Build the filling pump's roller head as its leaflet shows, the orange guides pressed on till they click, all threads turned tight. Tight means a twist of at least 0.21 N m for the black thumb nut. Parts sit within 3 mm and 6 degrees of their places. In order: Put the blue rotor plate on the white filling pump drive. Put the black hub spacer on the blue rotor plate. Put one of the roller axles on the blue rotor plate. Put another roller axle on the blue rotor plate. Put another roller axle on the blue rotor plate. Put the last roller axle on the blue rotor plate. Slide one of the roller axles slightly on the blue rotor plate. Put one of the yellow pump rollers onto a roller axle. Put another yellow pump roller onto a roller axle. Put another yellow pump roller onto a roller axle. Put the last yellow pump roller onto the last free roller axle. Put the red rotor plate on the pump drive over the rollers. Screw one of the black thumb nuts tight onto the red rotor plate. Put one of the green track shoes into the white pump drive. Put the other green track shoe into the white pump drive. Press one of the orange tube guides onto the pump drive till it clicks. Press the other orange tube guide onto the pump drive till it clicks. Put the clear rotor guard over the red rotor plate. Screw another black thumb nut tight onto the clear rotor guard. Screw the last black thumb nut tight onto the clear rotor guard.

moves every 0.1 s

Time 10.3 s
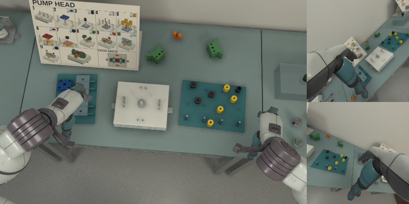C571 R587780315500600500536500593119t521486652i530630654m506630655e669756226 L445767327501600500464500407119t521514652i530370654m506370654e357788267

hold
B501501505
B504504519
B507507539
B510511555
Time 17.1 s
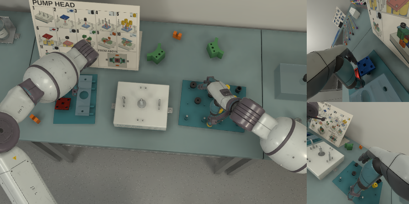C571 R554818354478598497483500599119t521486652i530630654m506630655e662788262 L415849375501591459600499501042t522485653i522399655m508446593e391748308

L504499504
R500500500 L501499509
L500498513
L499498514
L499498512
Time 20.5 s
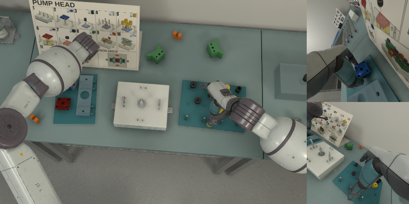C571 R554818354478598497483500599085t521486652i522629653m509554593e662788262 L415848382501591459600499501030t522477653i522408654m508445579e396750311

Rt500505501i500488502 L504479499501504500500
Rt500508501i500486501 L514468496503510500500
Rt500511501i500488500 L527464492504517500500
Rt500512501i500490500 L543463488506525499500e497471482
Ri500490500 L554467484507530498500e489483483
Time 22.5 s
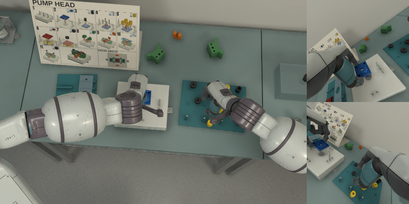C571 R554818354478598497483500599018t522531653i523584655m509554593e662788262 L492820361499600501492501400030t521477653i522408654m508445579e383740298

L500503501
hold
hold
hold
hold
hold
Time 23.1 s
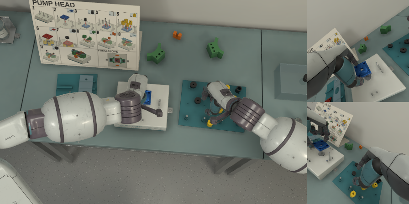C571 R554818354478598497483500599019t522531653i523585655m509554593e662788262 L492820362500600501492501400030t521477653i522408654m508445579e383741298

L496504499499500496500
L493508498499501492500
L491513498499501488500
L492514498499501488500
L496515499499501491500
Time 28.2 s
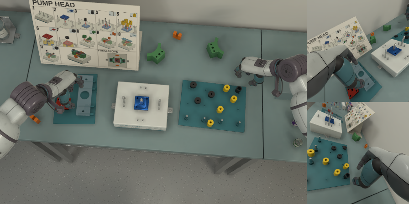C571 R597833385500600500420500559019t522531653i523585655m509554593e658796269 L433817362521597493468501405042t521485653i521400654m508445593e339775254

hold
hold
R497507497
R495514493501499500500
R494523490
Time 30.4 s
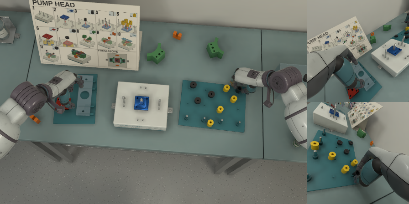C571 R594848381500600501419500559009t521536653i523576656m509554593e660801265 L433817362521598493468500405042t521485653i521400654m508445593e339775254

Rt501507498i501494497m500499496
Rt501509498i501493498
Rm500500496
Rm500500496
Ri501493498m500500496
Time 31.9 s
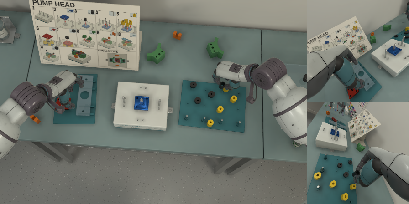C571 R569824377500600501419500558007t521537652i524575655m509555579e655791273 L433817362521598493468500405043t521485653i521399654m508445593e339775254

R440487488e482491524
R440487488500499500500e481490524
R439488488e478489526
R439490488e477491526
R439490489500499501500e474489527
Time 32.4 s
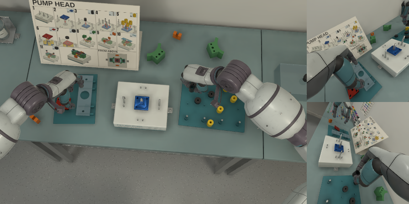C571 R541818371501600501418500558007t521538652i524575655m509555579e645786286 L433817362521598493468500405043t521485653i521399654m508445593e339775254

R440490489
R440490489
R440490488e468489527
R444491490500499500500e468488525
R450495491e471489521
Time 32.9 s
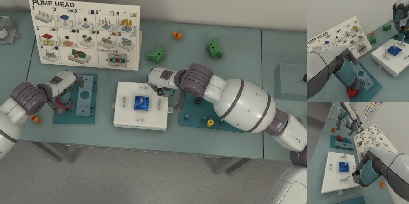C571 R508813365501600500418500557007t522538652i524575655m509555578e629780300 L433817362521598493468500405043t521485653i521399654m508445593e339775254

R459499492e475492517
R468504493
R478509495
R488510499
R496509500
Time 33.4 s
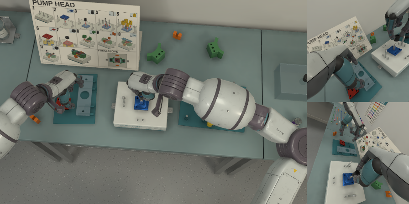C571 R493814362501600500417501556007t522538652i524575655m509555578e620779306 L433817362521598493468500405043t521485653i521399654m508445593e339776254

R500505500
hold
hold
hold
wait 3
R500506500
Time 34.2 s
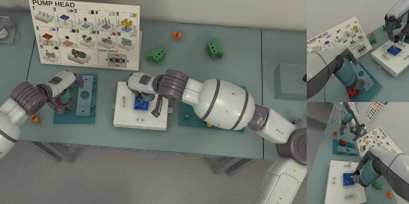C571 R493816362500600500417500556007t522538652i524575655m509555578e620780306 L433817362521598493468500405043t521485653i521399654m508445593e339776254

R500512500499500501500
R500517500
R501516501499500501500
R500514500
R500510500
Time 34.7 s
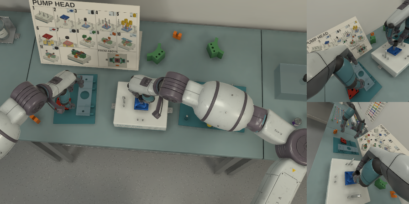C571 R493823362499600499417500556007t522538652i524575655m509555578e621784306 L433817362521598493468500405043t521485653i521399654m508445593e339776254

Rt503507499m500501500e501499499
hold
hold
hold
hold
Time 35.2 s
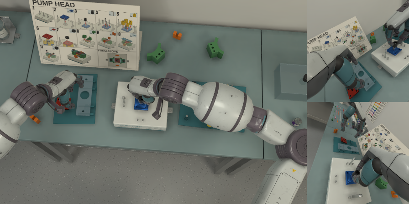C571 R493824362499600499417500556008t523538653i524575655m509556578e621784306 L433817362521598493468500405043t521485653i521399654m508445593e339775254

R500505500
R500511500
R500515500
R500515500
R500512500t500507498
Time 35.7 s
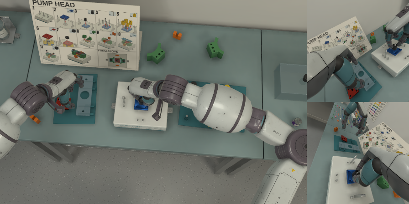C571 R493829362499600499417500556008t523538653i524575655m509556578e621787306 L433817362521598493468500405043t521485653i521399654m508445593e339775254

R500509500
hold
hold
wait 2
Rt501504499i501496499
R500500500t500501500i500500501
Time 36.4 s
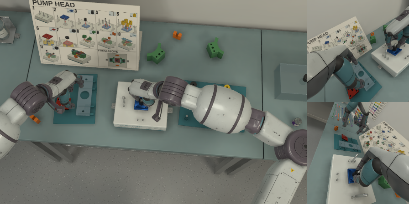C571 R493831362499600499417500556008t522538653i524575655m509556578e621788306 L433817362521598493468500405043t521485653i521399654m508445593e339775254

Rt500499500i500501500
hold
Rt500499500i500501499
Rt500499500
Rt500495500i499505500
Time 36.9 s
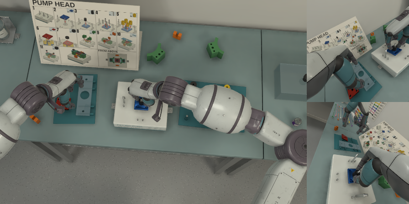C571 R493831362499600499417500556010t522536653i524577655m509556578e621788306 L433817362521598493468500405043t521485653i521399654m508445593e339775254

Ri499504500
Rt500497500i499505500m500499504
Rm500498508
R500495500t500505500i501497500m500498514
R500486500
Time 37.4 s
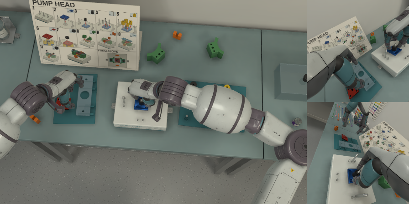C571 R493831362499600499417500556015t522533653i523582655m509554587e621788306 L433817362521598493468500405043t521485653i521399654m508445593e339775254

R502474499501501500500i500496500e502485498
R505465498502501500500t500504500i500498500e503478496
R512464497504500499500t500501500i500498500m500501500
R520470495505500499500t500499500i500499500
R533483493506501499500i500501500
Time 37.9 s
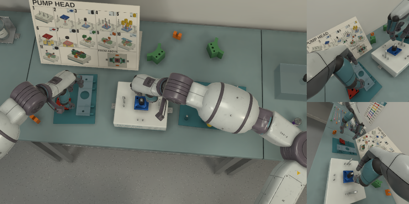C571 R496817362500600503418498557008t522538653i524578655m509554593e625780303 L433817362521597493468500405043t521485653i521399654m508445593e339775254

R546492491507501499500t500503499i500497499m500500499e537500471
R555503490508501498500t499500500i500499500m499500500e546504462
R559512488509501498500i499500500e547510457
R558519488509501498500t500502500i500498500m500500499e547514453
R556522488508501497500t501507498i501494498m500500496e541516454
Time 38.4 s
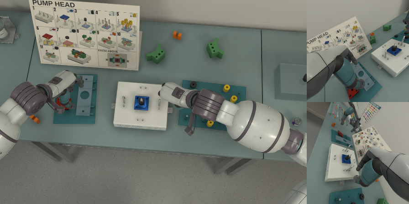C571 R521817357502598517419492558008t521537653i524577655m508555592e647784284 L433817362521597493468501405043t521485653i521399654m508445593e339776254

R549522490507501498500i501493498e535514456
R538523492505500498500t500498501i500503501m500500502
R525521495504500499500t499496502i499505502
R513519498502500499500t500499501i500501501m500500501
R505512500t500499501i500502501m500500501
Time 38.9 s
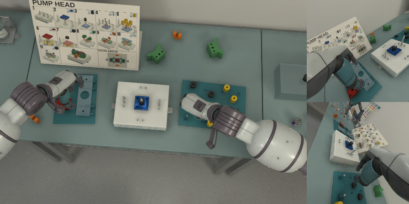C571 R541828354505596528419488557006t521539653i524576655m508554592e659790268 L433817362521598493468501405043t521485653i521399654m508445593e339776254

R501506500i500502500
hold
L500500500
hold
hold
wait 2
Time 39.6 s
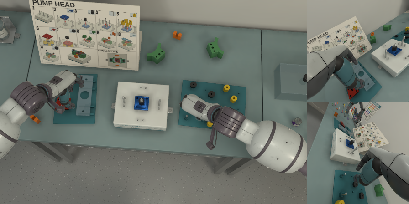C571 R542830354505596528419488557007t521539654i524577655m508554593e659791267 L433817362521598493468500405043t521485653i521399654m508445593e339775254

R497507498
R495514495
R493523493
R493526493501500500500
R495526495e500509500
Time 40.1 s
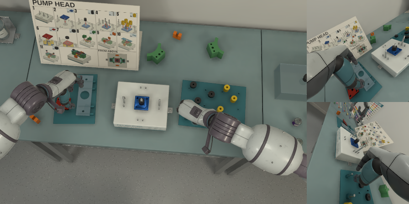C571 R539839351505596528419488557007t521539654i524577655m508554593e659795268 L433817362521598493468500405043t521485653i521399654m508445593e339776254

R497521497
R499515498
R499511499
hold
R500502500
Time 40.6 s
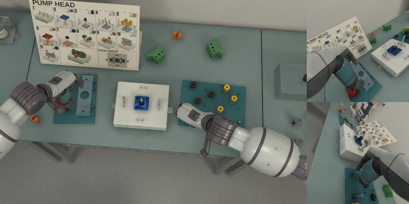C571 R538845350505596528419488557007t521539654i524577655m508554593e659797268 L433817362521598493468500405043t521485653i521399654m508445593e339776254

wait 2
R500500500500501500500t500505499i500497500
Rt500507499i500496500
Rt500506500i500496500
R500500500500499499500t500504500i500496500
Rt500503500i501496500
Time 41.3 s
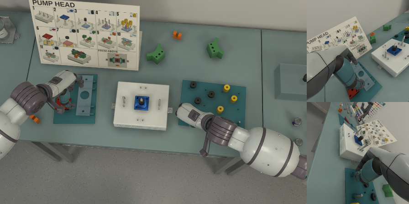C571 R538845350506596528419488557000t522545653i524573655m508554593e659797268 L433817362521598493468500405043t521485653i521399654m508445593e339776254

R500500500500500500500t500504500i501496500
Rt500499500i500497500
Rt500504499i500496499m500500499
Rt501508497i501492497m500500496
Rt502513496i502489496
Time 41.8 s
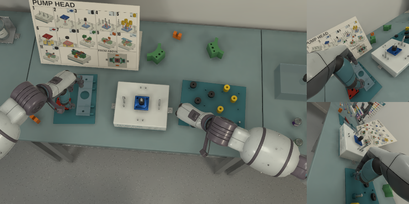C571 R538845350506596528419488557000t521546653i524570655m508554592e659797268 L433817362521598493468500405043t521485653i521399654m508445593e339776254

Rm500500496
R500499500t501513496i502488496m500500496
R500496500m500500496
R500493500m500500496
R500491500t502513496m500500496
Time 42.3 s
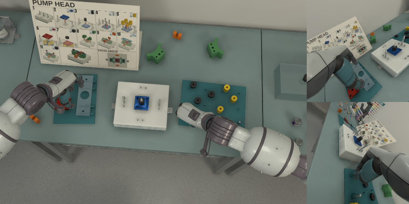C571 R539843350506596528419488557000t521547653i524570655m509555584e659797268 L433817362521598493468500405043t521485653i521399654m508445593e339776254

R500486500m500500496
R500480500m500500496
R497470501e499485503
R492460502m500501497e493480510
R482452505500499501500e487477518
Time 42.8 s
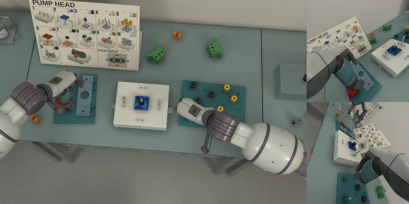C571 R537829351506596529419488557000t521548653i524570655m509555579e658791270 L433817362521598493468500405043t521485653i521399654m508445593e339776254

R469451509e479476529
R458456513500499501500e470476538
R448463515500498501500e462478544
R445475516e459484544
R448487515e459488540
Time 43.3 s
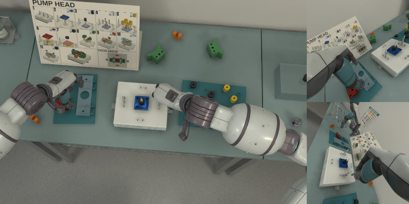C571 R516811357503596528418487555000t521548653i524570655m509556578e642780288 L433817362521598493468500405043t521485653i521399654m508445593e339776254

R456501513501499501500e466496531
R467516510
R479526507
R490531504
R496527502
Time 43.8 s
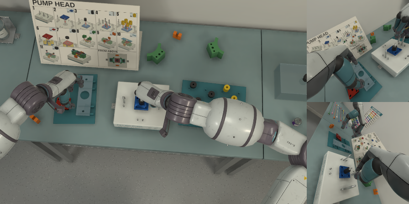C571 R500819362503596529417486555000t521548653i524570655m509556578e630783299 L433817362521598493468500405043t521485653i521399654m508445593e339775254

R499521500
R500512499
R500506499
hold
hold
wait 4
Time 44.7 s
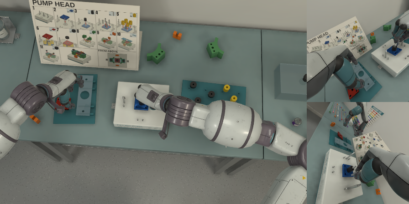C571 R500825362502596529417485554000t521548653i524570655m509556578e631787300 L433817362521598493468500405043t521485653i521399654m508445593e339775254

R499502504
R498505507e498500502
R497508509499500500500e497500503
R497507509
R498505507
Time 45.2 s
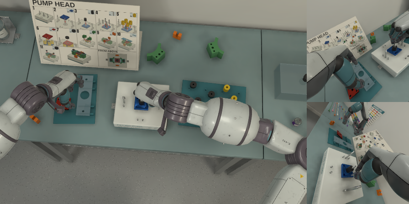C571 R499827365502596528417486554000t521548653i524570655m509556578e629787301 L433817362521598493468500405043t521485653i521399654m508445593e339776254

R499504505
R500504503
R500504503
R500504502
R499503501
